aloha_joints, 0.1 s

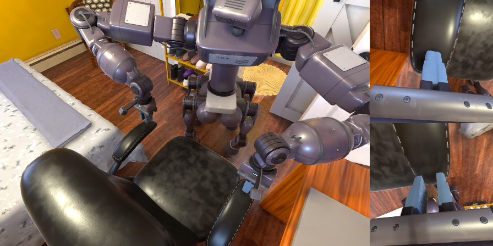R joints -8 104 26 142 -111 65 -87, 497 -352 751, 9 -4 -100, -48 -88 -1, 19. L joints 111 59 -67 105 -111 77 -135, 768 81 789, 26 -13 -96, -46 -89 0, 0. Torso joints 45. Camera 1018 -78 1377, -63 -12 -77, -16 99 -1
[1.930, 1.028, -1.176, 1.827, -1.941, 1.352, -2.360, 0.00, -0.143, 1.818, 0.451, 2.476, -1.936, 1.139, -1.515, 0.20, 0.045]

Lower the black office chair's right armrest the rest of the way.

[1.863, 1.056, -1.198, 1.886, -1.998, 1.309, -2.324, 0.01, -0.142, 1.718, 0.614, 2.462, -1.819, 1.281, -1.634, 0.63, 0.045]
